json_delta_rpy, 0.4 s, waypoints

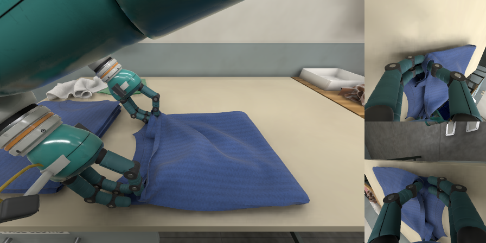R 333 88 815, -1 -57 -82, 0 82 -57, 10, tips 0 -14 145, 12 13 147, -12 13 146. L 570 84 820, 4 -58 -81, -3 -81 58, 0, tips 0 8 142, 12 -9 145, -12 -8 145. Base. Head 0 35. Camera 196 0 1059, 81 0 -58, 0 -100 0

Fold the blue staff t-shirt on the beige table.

{"right": {"position": {"x": -0.8, "y": 5.3, "z": 2.7}, "rotation": {"roll": 0.7, "pitch": 0.0, "yaw": 0.0}, "grip": 0.19, "thumb": {"thumb_x": 0.0, "thumb_y": -6.3, "thumb_z": 0.0}, "index": {"index_x": 0.0, "index_y": 7.1, "index_z": 0.0}, "middle": {"middle_x": 0.0, "middle_y": 6.8, "middle_z": 0.1}}, "left": {"position": {"x": -0.1, "y": 5.5, "z": 2.5}, "rotation": {"roll": 0.8, "pitch": 0.0, "yaw": 0.0}, "grip": 0.20, "thumb": {"thumb_x": 0.0, "thumb_y": 14.5, "thumb_z": 3.7}, "index": {"index_x": 0.0, "index_y": -9.7, "index_z": 2.2}, "middle": {"middle_x": 0.0, "middle_y": -12.3, "middle_z": 2.4}}, "base": {"forward": -0.1, "left": 0.0, "turn_left": 0.0}}
